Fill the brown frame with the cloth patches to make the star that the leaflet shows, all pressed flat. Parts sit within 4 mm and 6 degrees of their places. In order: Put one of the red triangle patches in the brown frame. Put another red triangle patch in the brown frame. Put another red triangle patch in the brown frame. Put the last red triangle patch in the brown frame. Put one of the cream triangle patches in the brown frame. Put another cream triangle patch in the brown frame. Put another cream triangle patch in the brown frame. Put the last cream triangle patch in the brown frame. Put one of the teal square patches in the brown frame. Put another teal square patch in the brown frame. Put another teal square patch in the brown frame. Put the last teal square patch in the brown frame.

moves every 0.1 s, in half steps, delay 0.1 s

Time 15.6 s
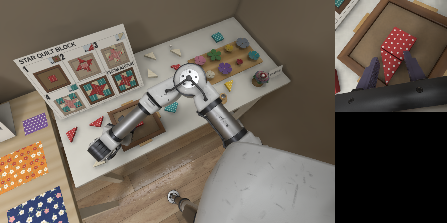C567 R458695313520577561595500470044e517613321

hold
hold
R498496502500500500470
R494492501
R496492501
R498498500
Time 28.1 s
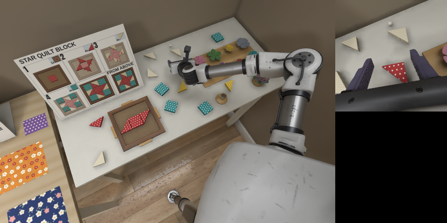C567 R512688400479559578597500526071e599608332

R494526509
R492536509
R495534507502500500485
R498528502e495520505
R500522500500500500500
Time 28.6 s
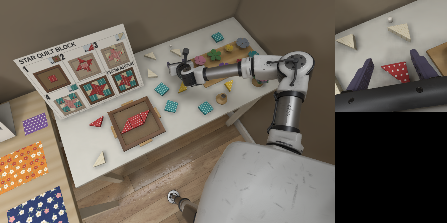C567 R510694402479559578597500526071e598614334

R500512500
hold
hold
R500500500500500500489
hold
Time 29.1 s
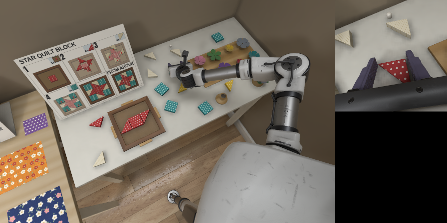C567 R510697402479559578597500526056e597616334

hold
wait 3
R499484496500500500490
R494466487
R484456465500498500500e499464494
R474458443500496500500e493464495
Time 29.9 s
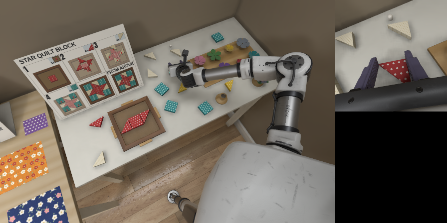C567 R510694401479559578597500526051e598614334

R463466424500494500500e488472498
R457476411500494500500e484480501
R456484405500494500500e477488504
R454490405500494500500e466496508
R454494405500492500500e462500510
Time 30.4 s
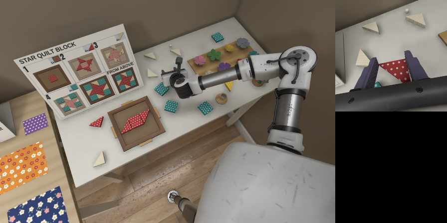C567 R500686380475559577595500531051e594607333

R454496403500492500500e457504511
R454496403500492500500e449510511
R452498402500494500500e443510514
R454500405500494500500e433512511
R454502403500492498500e429516510
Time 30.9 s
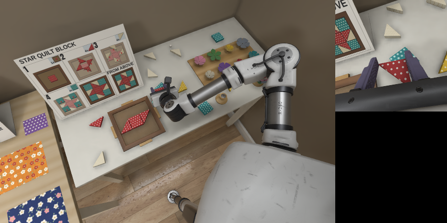C567 R488684355470558575593500537051e582608336

R454502403500492498500e422520507
R454504403500494500500e418522506
R454506405500494500500e413526501
R455508407500494500500e408530494
R462514418500494500500e415528489
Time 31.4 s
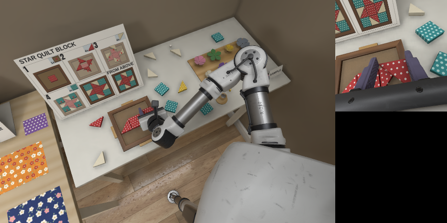C567 R477685332466558574591500542051e561614338

R469518434500494500500e424508484
R478520453e436488483
R485520471498498500500e456492486
R494514487
hold
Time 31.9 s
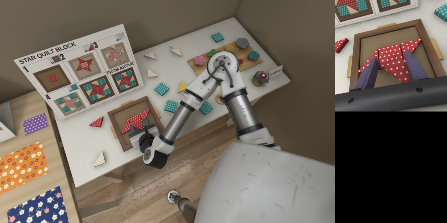C567 R468690313462559572589500546051e543616334

hold
hold
R500506502500500500504
R500514502
R500516500
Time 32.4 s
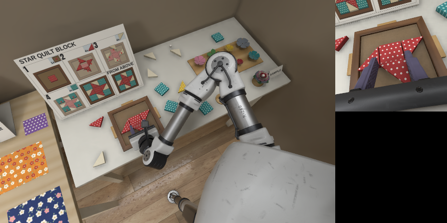C567 R468690313462559571588500547051e542616334

R498514500
R498512502
R500510502500500500510
R500504502500500500507
hold
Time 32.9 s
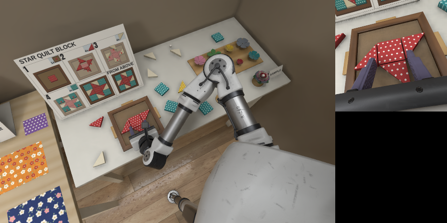C567 R468694313462559571589500547061e541619334

R500500500
hold
hold
hold
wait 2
R516494493500500500460
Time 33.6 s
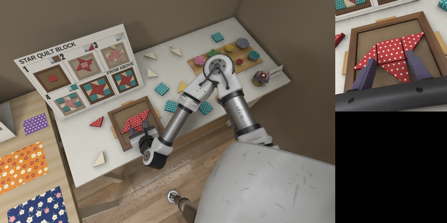C567 R468694313462559571589500547058e541619334

R529492487500500500460
R522494490500500500470
hold
R500506500
R500514500
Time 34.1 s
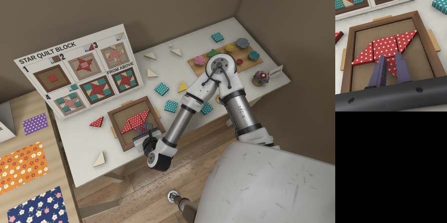C567 R472693312462559571589500547018e543618335

hold
hold
R500504500
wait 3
R494486501498496500540e503482496
R484470501498490500540
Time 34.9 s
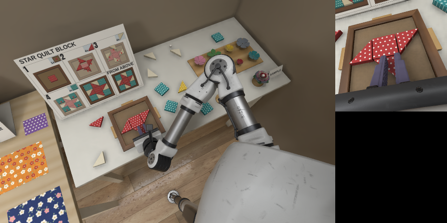C567 R472695312462559572589500547014e542620335

R465462504500480500540
R448468507500468498540
R437478509498462498540
R435486509498460500530e525466498
R434490509498460500500
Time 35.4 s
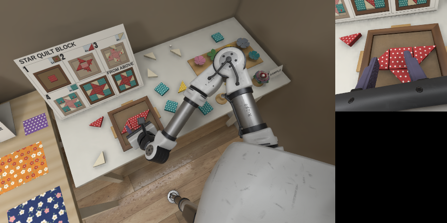C567 R462687313449560562577499564055e547610335

R434494509498460500500
R435496509498460500500e516484499
R435498509498460500500e514488500
R434498507498458500500e517514507
R434500507500458500500e511522508
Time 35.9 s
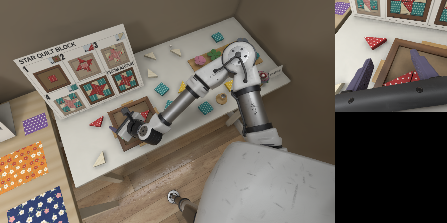C567 R445686315431561540550500587071e551605334

R435502509500460500500e505524507
R438506507498462498500e488512500
R448510505498468498500e480504497
R463512504500476500500e482506497
R481510503500486502500e494512501
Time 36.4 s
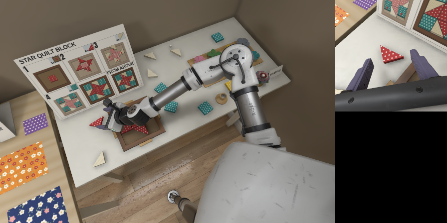C567 R428687317423562514518500598071e550609335

Re502508502
hold
R500500500
hold
hold
R494514501
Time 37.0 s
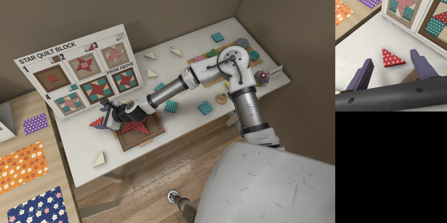C567 R426688318421561509512500599071e549610335

R487526502
R487534502
R492534501500500500484
R496528499
R498522500
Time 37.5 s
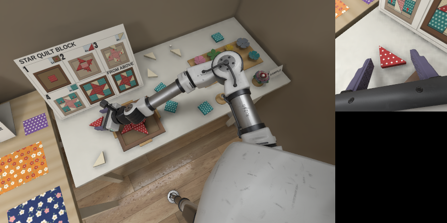C567 R424695318422561509512500599071e547617336

R500512500
hold
hold
R500500500500500500489
hold
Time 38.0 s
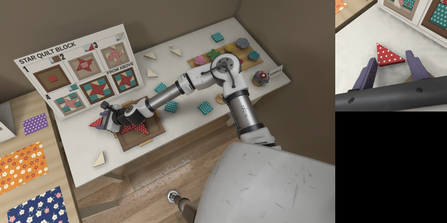C567 R424697318421561509512500599051e547620336

R500500500
hold
hold
R500500500500500500504
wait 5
R504482501500504500490e502478498
R512464502500510500500
R525458506500520498500
R541464511500530498500
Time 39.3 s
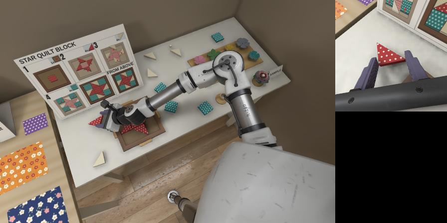C567 R425693318422561512515500599051e548617336

R549474513500538500500
R553484511500540500500e519510505
R552490513500540500500e508506501
R551494513502540500500e506506503
R552498513502542500500e498512502
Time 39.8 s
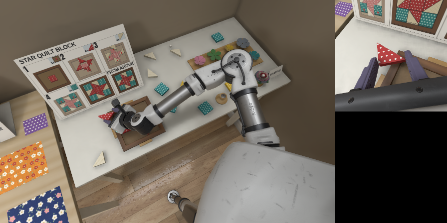C567 R438687322431562538549500587051e554616337

R552500513500542500500e496512501
R553502511500540500500e490510498
R553504511500540500500
R552506513500540498500
R551508511500540498500
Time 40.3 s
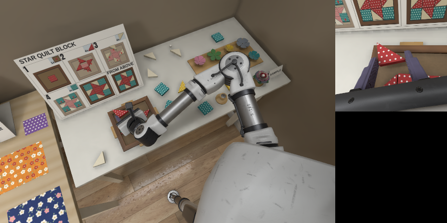C567 R453687325449561560577501564051e553620337

R541516509500532500500
R529520507500524500500
R516516503
hold
hold
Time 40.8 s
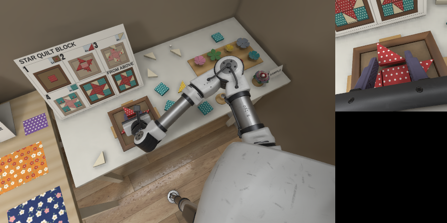C567 R461690327463562570589500546051e551625337

hold
hold
hold
R498500502
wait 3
R500506500500500500504
R500512500
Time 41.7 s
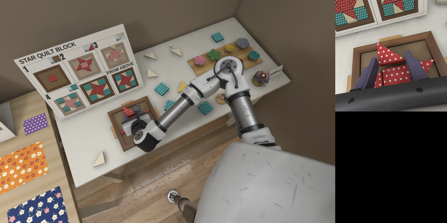C567 R460690327463562569588500547051e551625337

R500516500
R500516498
R500512498e496504499
R503508496500500500510e496496499
R502504498500502500507e496500499
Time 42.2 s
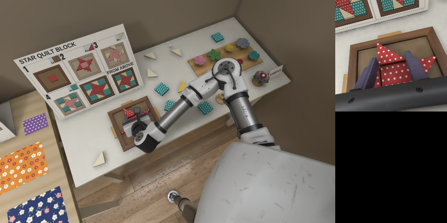C567 R460694326463562570588500547058e550627337

Re498504500
R500500500500500500500
hold
R500500500
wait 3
R484496509500500500460
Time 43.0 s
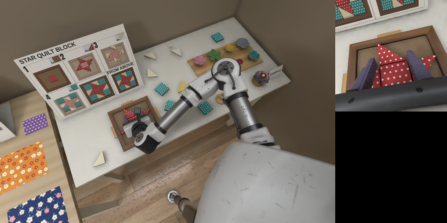C567 R461694326464562570589500546058e549627337

R471492517500500500460
R476492512500500500460
hold
R498506500500500500467
R500514500
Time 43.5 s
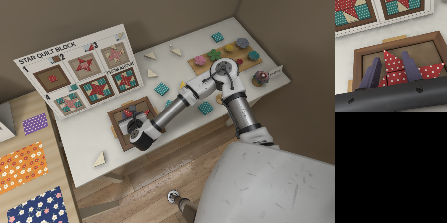C567 R456693328464562570589500546033e548626337

R500512500
hold
hold
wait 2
R505490505500500500540
R512474512500500500540
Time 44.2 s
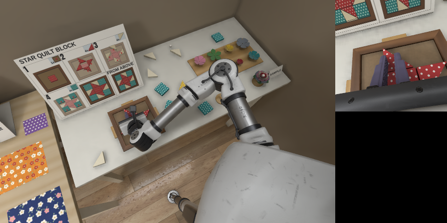C567 R456695328464561570589500546014e547627337

R525462531500500500540e539464507
R540462550500500500540e561456509
R555472569500500500540
R561480580502500500540
R560486586502502500530
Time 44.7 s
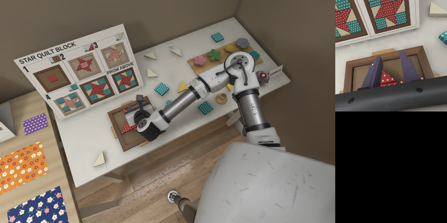C567 R465687338463561570589500546041e560619338

R556490587e586476497
R551494592e576480493
R546496595e566484491
R538496598502502500500e554488491
R529498601e538492492
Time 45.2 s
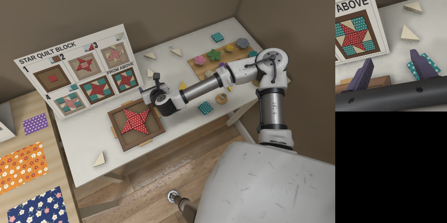C567 R479684362464561571589500545071e582614337

R520500603e525498494
R510500605e513500498
R498502603500500502500e498506502
R488502603502500502500e481508505
R478504602e464514508
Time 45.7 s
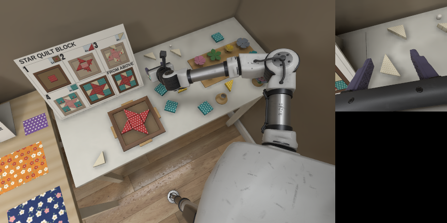C567 R483684386464560572589500545071e587614336

R469506596502498500500e452518510
R467508582
R470508566
R476512546
R481514529
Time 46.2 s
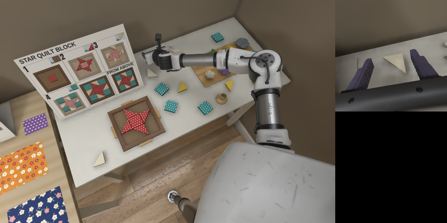C567 R477686413463559572589500545071e576618339

R487510514
hold
hold
hold
hold
R497516508500502500500
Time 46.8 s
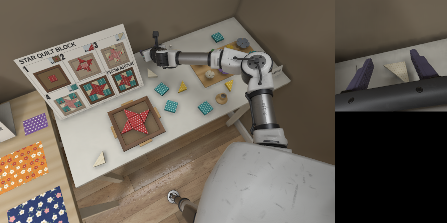C567 R474688417463559572589500545071e573621339

R494530513500504500500
R494538513500504500500e480522500
R497534508500502500484
R497526504
R500520500
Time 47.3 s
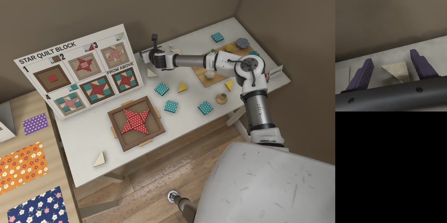C567 R473694419465559573590500543071e569625339

R500512500
hold
hold
R500500500500500500489
hold
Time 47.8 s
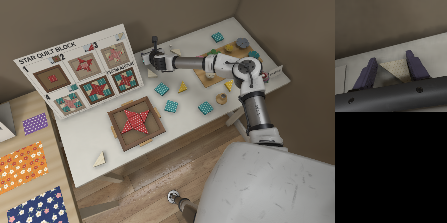C567 R473697419465559573590500543055e568628339

hold
hold
hold
R500500500500500500504
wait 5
R503482496500498500490
R508464491500494500500
R516454478500482500500
R521456461500470500500e562452495
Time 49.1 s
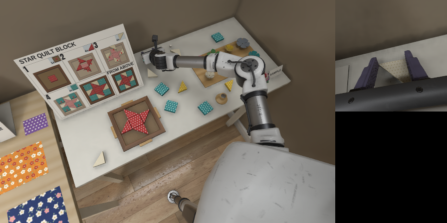C567 R473695419464559573590500544051e570625339

R520466445500464500500e567446489
R514478431500462500500
R506488418498460500500
R501490411498460500500e549464484
R495492402498460502500e539464485
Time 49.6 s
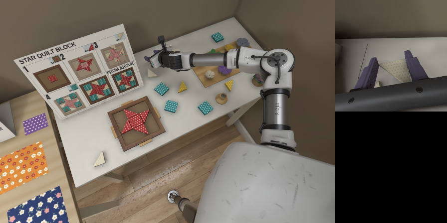C567 R478686403444559558572499570051e587614337

R490496395498460502500
R485498390500458500500
R479498387500458500500
R474498384500460500500
R470500383498460500500e494482497
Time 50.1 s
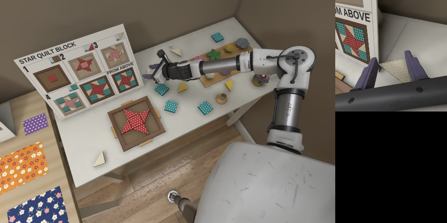C567 R475684376427559534542500591051e595607333

R466500382498460500500e482480499
R464500384500460500500e467474500
R460502383500460500500
R459502387500460500500
R456502391500460500500
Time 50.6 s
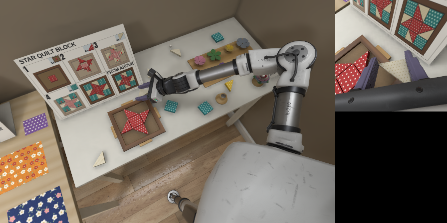C567 R466684345419559506508500600051e589601333

R453504396500460500500
R450506402498460500500
R451508412498462500500e408474492
R450512426500464500500e410482490
R454518439500466500500e414494491
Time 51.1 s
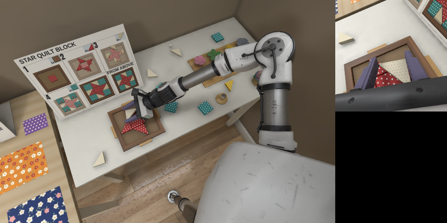C567 R453685319422559477472500596051e569594332

R465522459500474500500e434506494
R478526478500484500500e457516501
R492518490500492500500e481514503
Re494504501
hold
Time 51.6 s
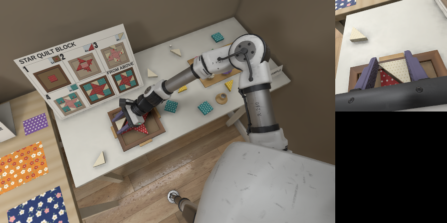C567 R445691309428559462453500588051e554595332

R500500500
R500502500500500500504
R500506500
R502510500
R502512500
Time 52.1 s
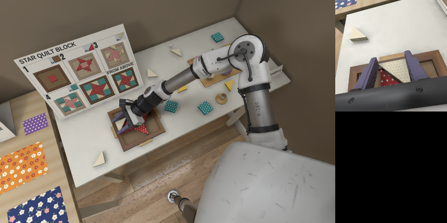C567 R445691309429559462453500588051e554595332

R502512502
R502510500
R502508498500500500510
R502504498500500500507
R502502500
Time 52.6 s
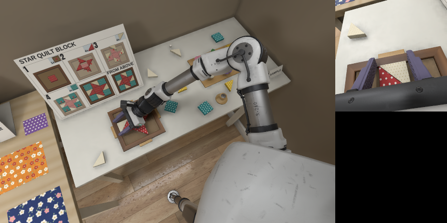C567 R446694309429559462453500588061e554598333

hold
hold
hold
hold
hold
R507494516500500500460
